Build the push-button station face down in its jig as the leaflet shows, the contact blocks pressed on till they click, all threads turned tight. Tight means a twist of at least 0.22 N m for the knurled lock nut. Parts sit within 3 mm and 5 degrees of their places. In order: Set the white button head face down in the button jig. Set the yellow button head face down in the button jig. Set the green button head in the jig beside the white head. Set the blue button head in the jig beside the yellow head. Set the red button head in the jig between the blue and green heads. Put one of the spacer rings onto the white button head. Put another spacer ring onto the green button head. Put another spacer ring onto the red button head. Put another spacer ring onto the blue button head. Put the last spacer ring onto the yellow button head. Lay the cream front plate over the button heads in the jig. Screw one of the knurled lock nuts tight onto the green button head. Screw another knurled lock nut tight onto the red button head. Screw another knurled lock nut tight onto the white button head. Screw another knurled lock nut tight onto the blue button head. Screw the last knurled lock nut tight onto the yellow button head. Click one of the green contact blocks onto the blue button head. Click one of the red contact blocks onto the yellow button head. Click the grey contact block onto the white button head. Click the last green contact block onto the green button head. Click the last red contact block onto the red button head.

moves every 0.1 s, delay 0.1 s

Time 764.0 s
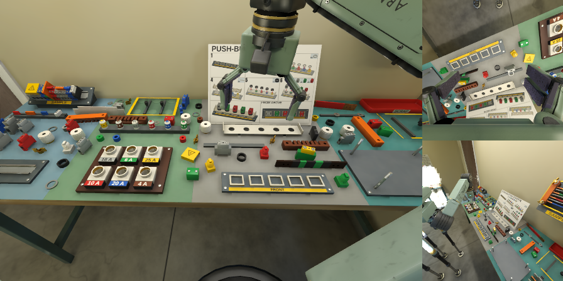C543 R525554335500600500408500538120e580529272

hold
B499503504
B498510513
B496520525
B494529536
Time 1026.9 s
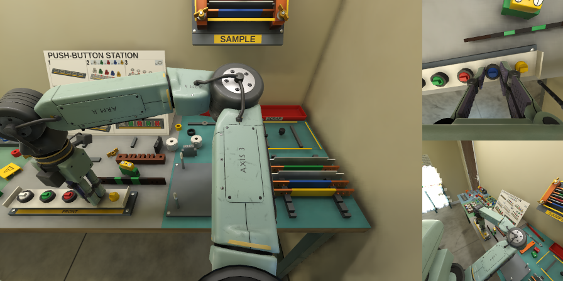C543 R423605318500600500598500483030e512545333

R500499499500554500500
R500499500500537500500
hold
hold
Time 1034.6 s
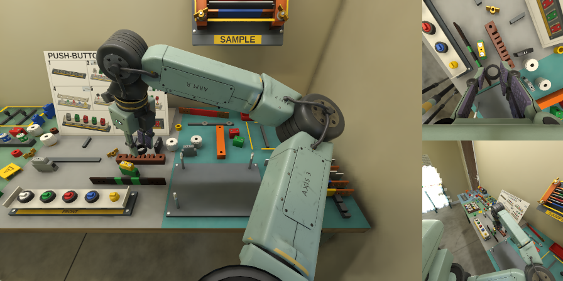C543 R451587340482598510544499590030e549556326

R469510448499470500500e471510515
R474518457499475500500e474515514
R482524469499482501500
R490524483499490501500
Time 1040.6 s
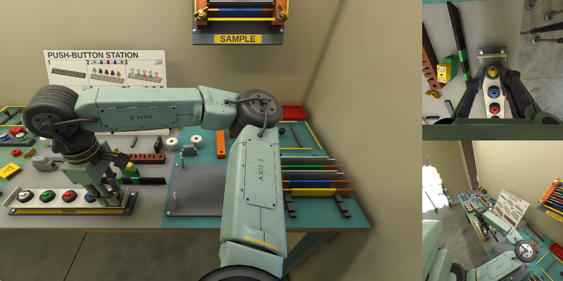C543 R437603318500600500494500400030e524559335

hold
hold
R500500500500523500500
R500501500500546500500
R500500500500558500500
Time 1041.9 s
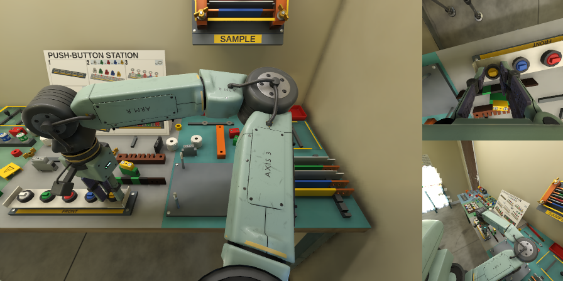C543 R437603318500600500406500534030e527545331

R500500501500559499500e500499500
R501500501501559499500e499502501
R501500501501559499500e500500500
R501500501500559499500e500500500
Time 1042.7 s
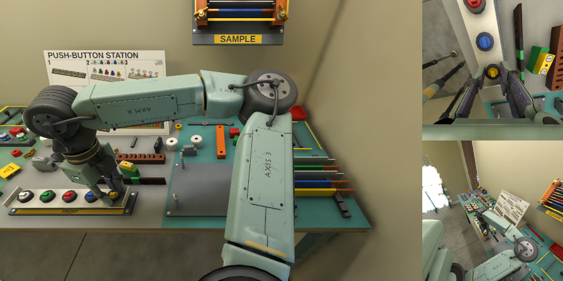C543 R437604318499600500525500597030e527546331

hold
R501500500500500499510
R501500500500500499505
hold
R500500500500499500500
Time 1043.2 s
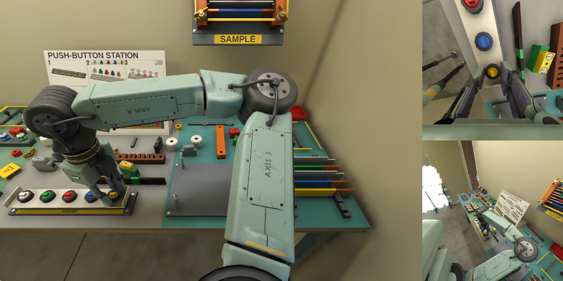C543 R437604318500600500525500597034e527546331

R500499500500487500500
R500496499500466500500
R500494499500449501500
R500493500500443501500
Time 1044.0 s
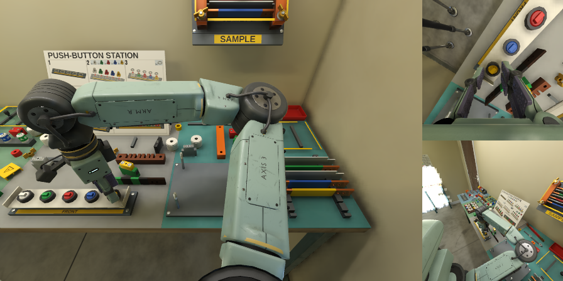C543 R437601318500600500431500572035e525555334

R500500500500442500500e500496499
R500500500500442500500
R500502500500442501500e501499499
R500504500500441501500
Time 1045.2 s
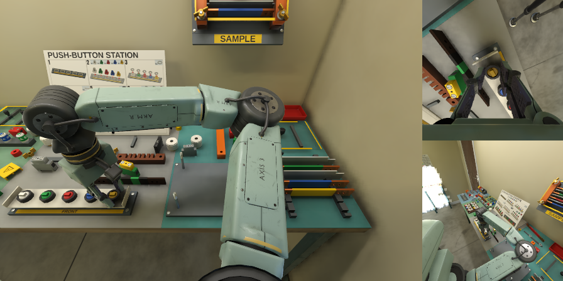C543 R437604318500600500452500412031e525557335

R501500500500551500500
R501500500500558499500
R500500500500558499490
R500500500500559499500
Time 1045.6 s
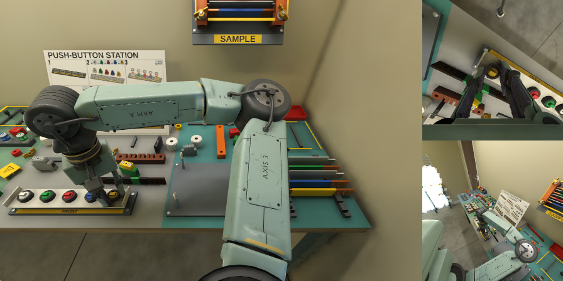C543 R437604318500600500410499457030e526551333

R501500500500557499500e501494498
R501500500500557500500
R501500500500557499500e500500500
R501500500500558499500e499498499
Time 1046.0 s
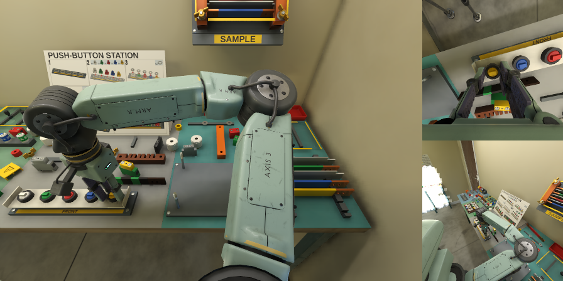C543 R437604318499600500407500538030e527546331

R500500500500558499500e498504502
R500500500500557499500e499499500
R500500500500558499500e498503502
R501500500500558499500e500500500
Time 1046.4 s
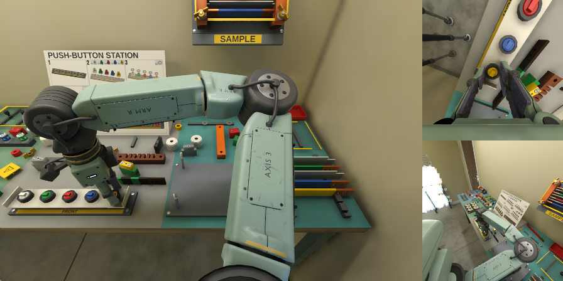C543 R437604318500600500464500593030e527546331

R501500500500546499500
R501500500500523500500
R500500500500507500500
hold
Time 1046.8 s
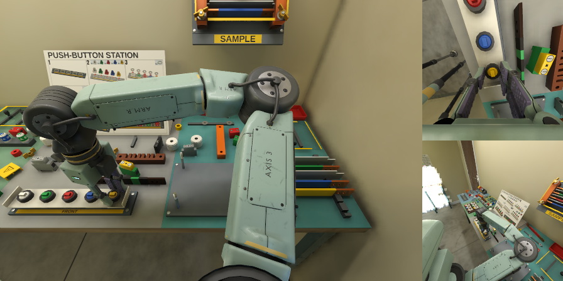C543 R437604318500600500522500597030e527545331

R500500500500500499500
hold
R501500500500500500510
R501500500500500500505
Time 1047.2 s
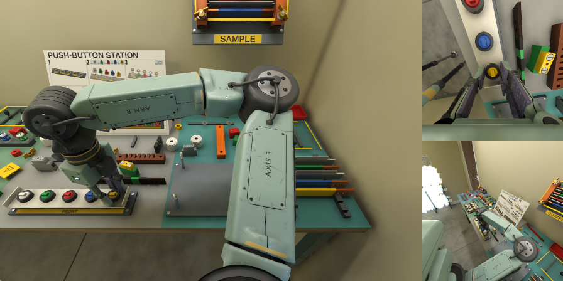C543 R437604318500600500525500597030e527544331

R500500500
hold
R500498500500488500500
R500495500500466500500
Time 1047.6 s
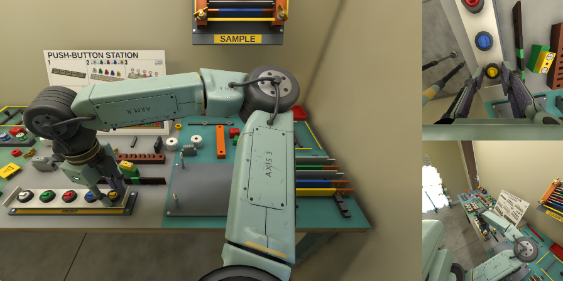C543 R437604318500600500525500597035e527544331

R500494500500449500500
R500493500500443500500
R500495500500443500500
R500497500500443500500
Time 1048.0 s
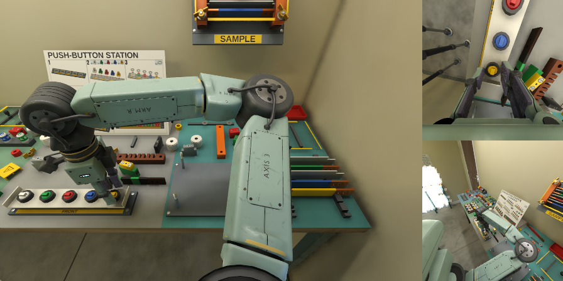C543 R437602318500600500465500594035e526550333

R500500500500441500500e498508503
R500500500500443500500
R500500500500442500500e500497499
R500500500500441500500e501500500
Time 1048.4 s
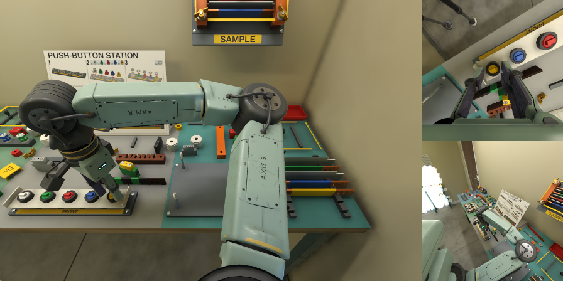C543 R437601318500600500408500540035e525555335

R500501501500443500500e501500500
R500504500499443500500e500500500
R500507500500443500500e499507502
R500507500500442500500e499507502
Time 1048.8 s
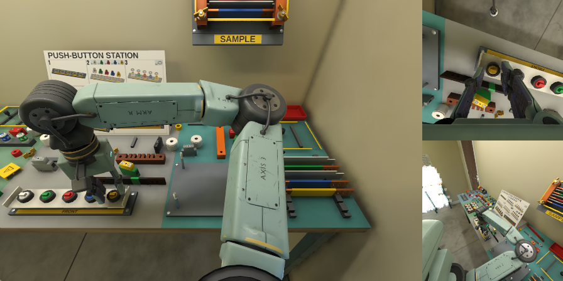C543 R437602318500600500408500461035e525555334

R500506500500452501500e502502500
R500503500500472500500e502497499
R500501500500490500488
R500500500500501500500
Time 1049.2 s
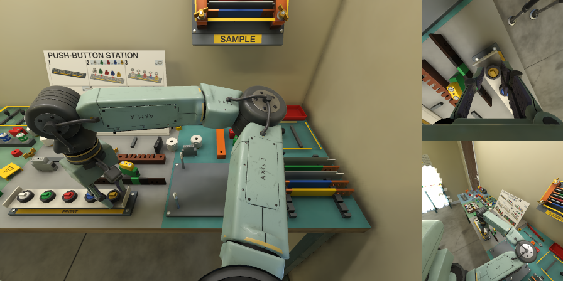C543 R437604318500600500450500413035e525556335

R500500500500517500500
R500500500500537500500
R500500500500552499500
R500500500500557500500
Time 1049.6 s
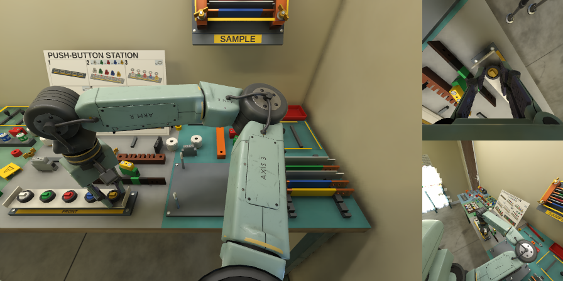C543 R437604318500600500432500427030e526554334

R501500500500557500490
R501500500500557500500e502488495
R500500500500558499500e500494498
R500500500500557499500e499496499
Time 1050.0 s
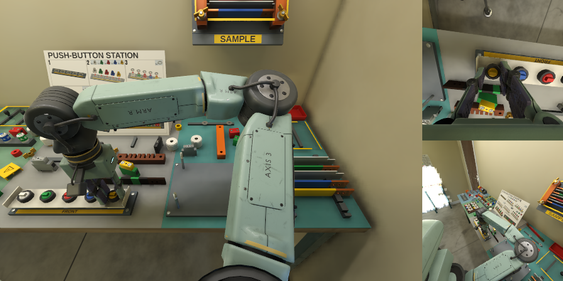C543 R437604318499600500400499499030e527547331

R500500500500559499500e499498500
R501500500500558499500e500500500
R501500500500557499500e500502501
R501500500500558499500e500496498
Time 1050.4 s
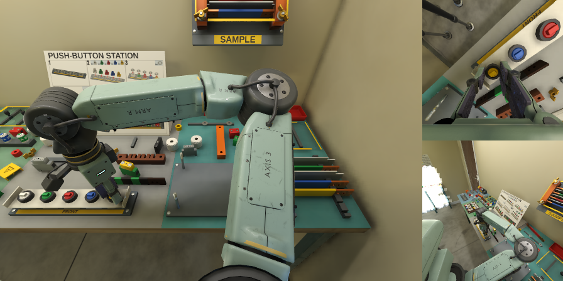C543 R437604318500600500430500571030e527546331

R501500500500558499500e499500500
R501500500500557499500e500498499
R501500500500545499500e499500500
R501500500500524499500
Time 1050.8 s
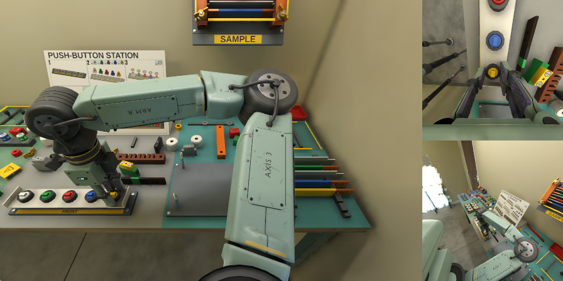C543 R437604318499600500504500600030e527546331

hold
hold
hold
R501500500500499499510
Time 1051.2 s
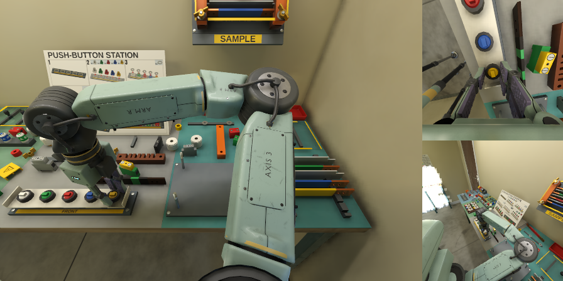C543 R437604318499600500525500597030e527546331

R501500500500499499505
hold
hold
R500498500500488500500
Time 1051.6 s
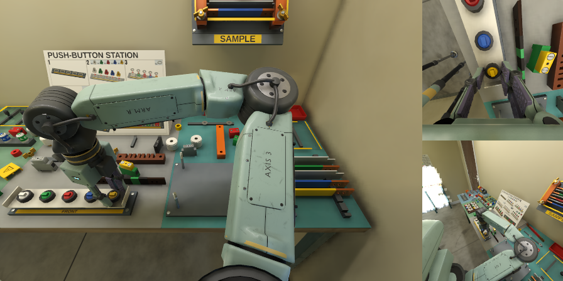C543 R437604318500600500525500597035e527545331

R500495500500467501500
R500494500500450501500
R500493500500443500500
R500495500500443500500
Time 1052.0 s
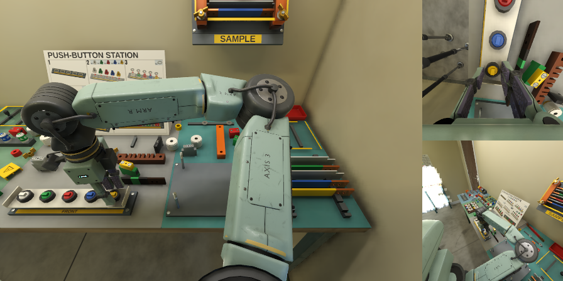C543 R437602318500600500486500599035e527549332

R500497500500442500500e496514505
R500500500500442500500e498505502
R500500500500443500500e498503501
R500500500500442500500e501497499
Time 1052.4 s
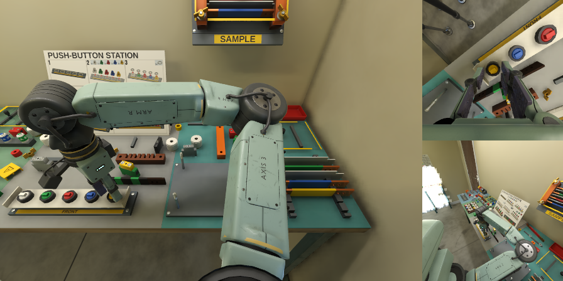C543 R437601318500600500419500558035e525555334

R500500500500443501500
R500501500500442500500e500502501
R499505500500442500500e500502501
R500507501500444500500e500507502
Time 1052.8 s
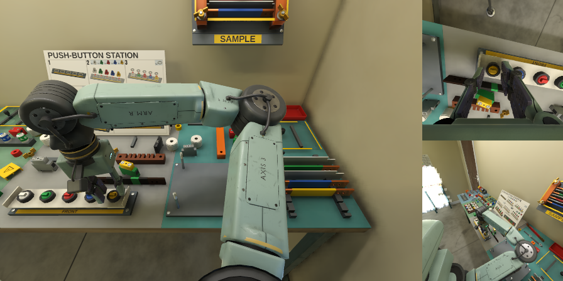C543 R437602318500600500404500471035e525556335

R500507500500443500500e501504501
R500506500500452500500e501500500
R500503500500472500500e501497499
R500501500500490500488
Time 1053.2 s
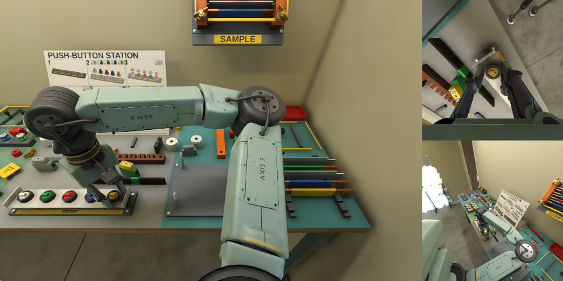C543 R437604318500600500446500416035e525557335

R500500500500501500500
R500499500500516500500
R500499500500537500500
R501500500500552500500
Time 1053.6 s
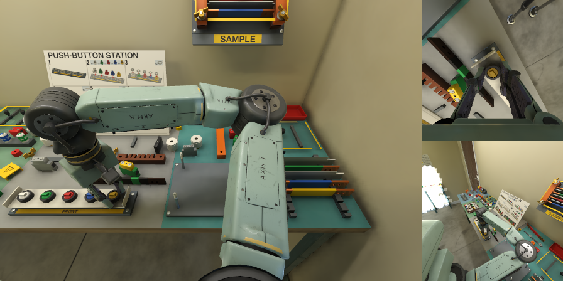C543 R437604318500600500438500421031e525556335

R501500500500558500500
R501500500500557499490
R501500500500557499500e501484494
R501500500500558499500e500494498
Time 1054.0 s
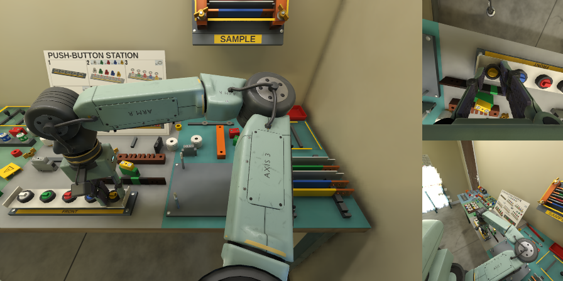C543 R437604318500600500401500489030e527548332

R501500500500557500500
R501500500500558499500e500500500
R501499500500558499500e499498499
R501500501500557499500e498505502
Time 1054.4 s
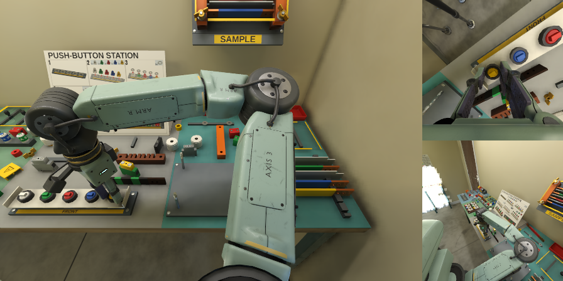C543 R437604318500600500424500565030e527545331

R501500501500557499500e500497499
R501500500500558499500e499502501
R501500500500558499500e499497499
R501500500500546499500
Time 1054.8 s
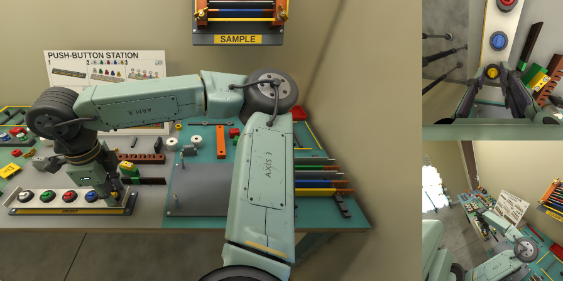C543 R437604318499600500493500600030e527546331

R501499500500525499500
hold
hold
hold
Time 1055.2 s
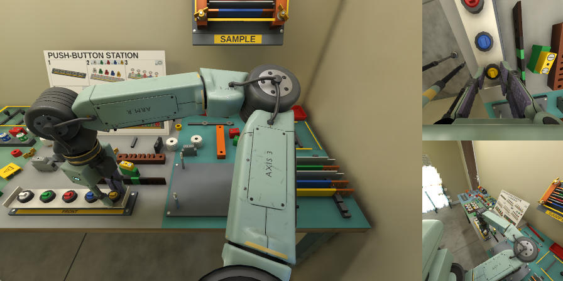C543 R437604318499600500525500597030e527544330

R501500500500499499510
R501500500500499499505
hold
R500500500500500500500
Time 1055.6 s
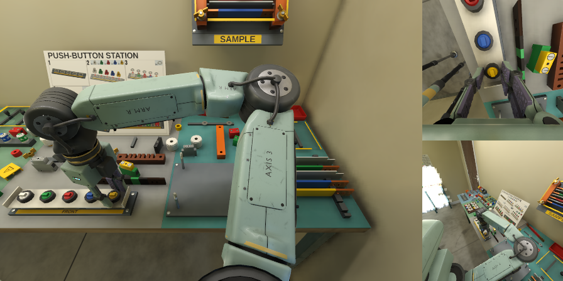C543 R437604318500600500525500597035e527544330

R500498500500488500500
R500495500500467500500
R500493500500450501500
R500493500500443501500
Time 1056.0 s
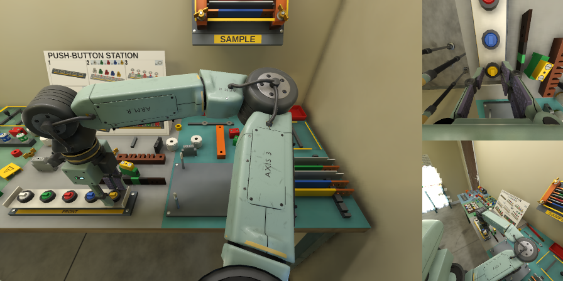C543 R437603318500600500496500600035e527546331

R500495500500443500500
R500498500500443500500
R500500500500444500500e496515505
R500500500500443500500e498506502
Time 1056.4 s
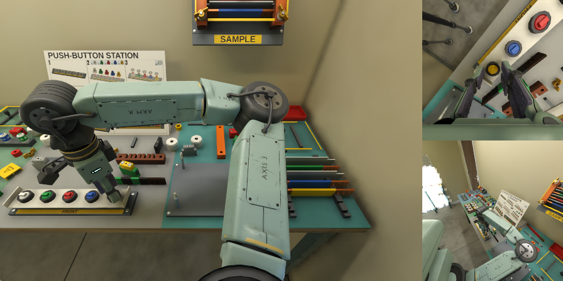C543 R437601318500600500426500567035e526554334

R500500500500443500500e498503501
R500500500500443500500e500496499
R500502500500442500500
R500504500500444500500e501500500
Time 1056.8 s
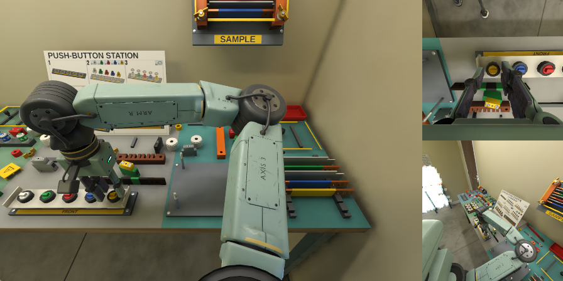C543 R437602318500600500400500493035e525556334

R500507500500443501500e502503500
R500507501500444501500e500507501
R500506500500453500500e498512503
R500503500500471500500e499503501
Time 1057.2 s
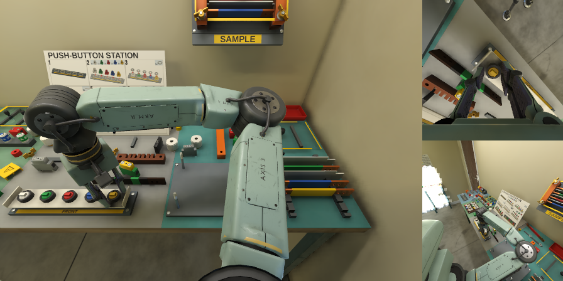C543 R437603318500600500428500430035e525557335

R500500500500490500488
R500500500500501500500
R500501500500516500500
R500500500500536500500
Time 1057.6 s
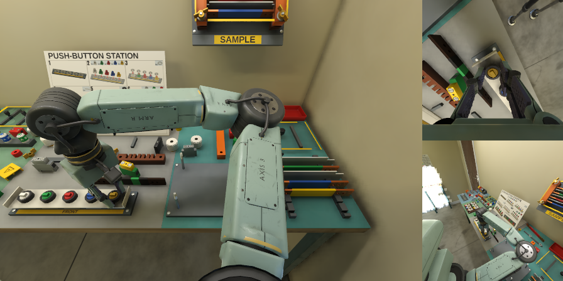C543 R437605318500600500447500415031e525558335

R500500500500551500500
R500500500500557499500
R500500500500557499490
R501500500500557499500
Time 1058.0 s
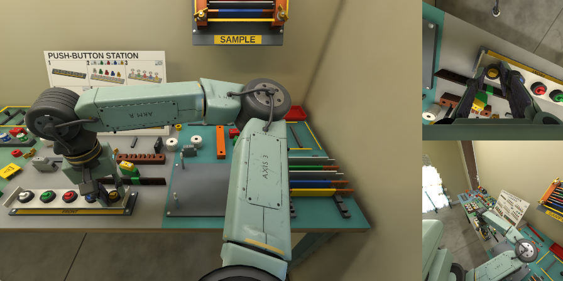C543 R437605318500600500404500471030e526552333

R501500500500557500500e502488495
R501500501501557499500e501493497
R501500501500556499500e499503501
R501500501500557499500e499500500
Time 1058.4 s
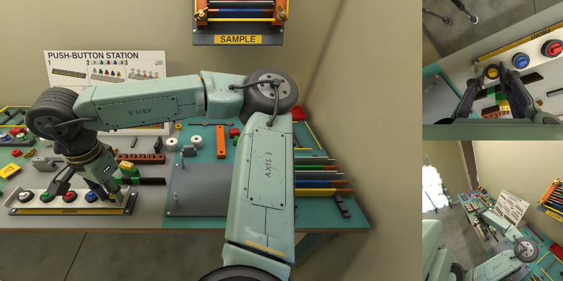C543 R437604318500600500412500548030e527546331

R501500500500558499500e500497499
R501500500501558499500e499498499
R501500500500557499500e499500500
R501500500500556499500e499502501
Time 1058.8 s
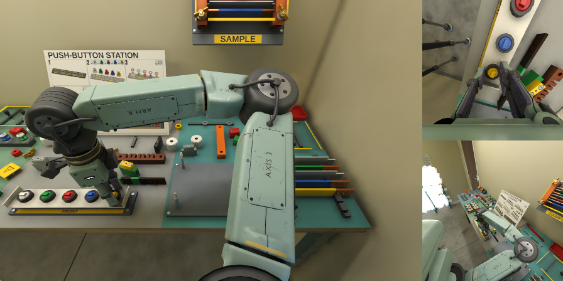C543 R437604318499600500465500594030e527546331

R501500500500545499500
R501500500500523499500
hold
hold
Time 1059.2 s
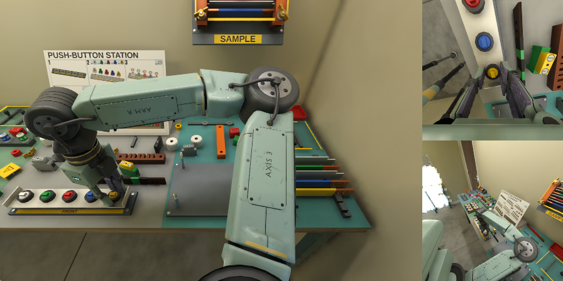C543 R437604318499600500525500597030e527545331

R501500500500500499510
R501500500500500499505
hold
hold
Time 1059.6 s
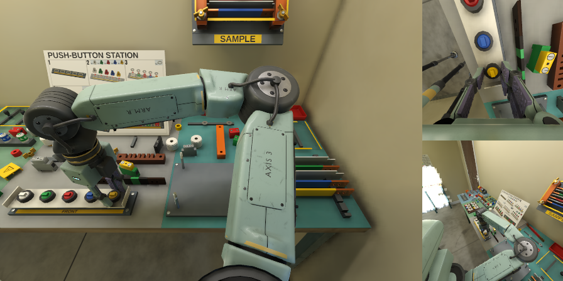C543 R437604318500600500525500597035e527545331

R500500500500496500500
R500497500500478500500
R500494500500458500500
R500493500500446500500
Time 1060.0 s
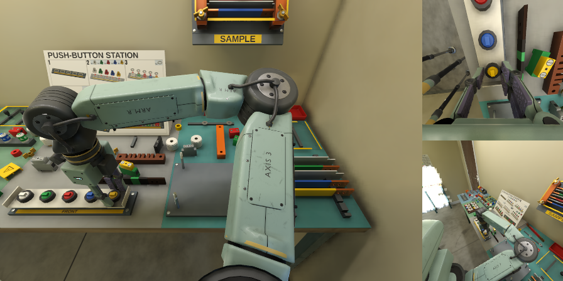C543 R437603318500600500506500600035e527546331

R500494499500444500500
R501496500500444500500
R500498500500443500500
R500500500500443500500e498506502
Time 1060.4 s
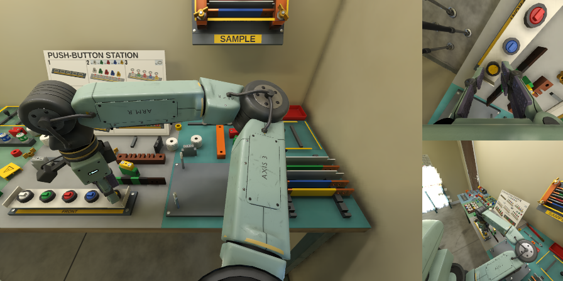C543 R438601318500600500433500574035e526553334

R500500500500445500500
R501500500500445500500e502496499
R500501500499444500500e500500500
R500503500500443500500e501497499
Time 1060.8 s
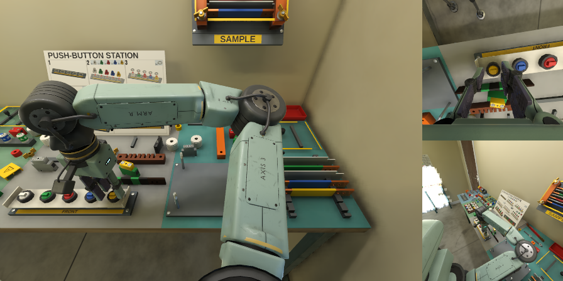C543 R438602318500600500400500505035e525556335

R499506500500443501500e501502500
R500507501500444500500
R500507500500447500500e498508502
R500505500500463500500e501500500
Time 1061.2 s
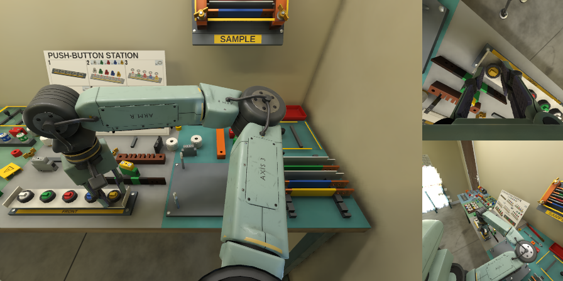C543 R437603318500600500420500440035e525557335

R500502500500481500488e503492498
R500500500500496500500
R500500500500507500500
R500500500500527500500
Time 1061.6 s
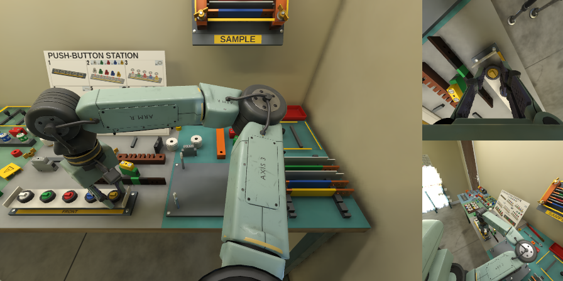C543 R437605318500600500444500417031e525556335

R500500500500545500500
R500500500500555500500
R500500501500556500490
R501500501500557500500
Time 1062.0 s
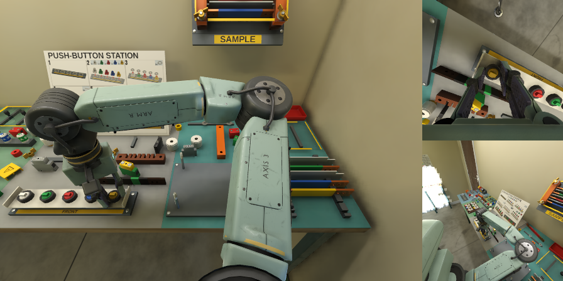C543 R437605318500600500407500464030e526550333

R501500501500556499500e501493497
R501500501501556499500
R501500501501555499500e499502501
R501500500501557499500e500499500
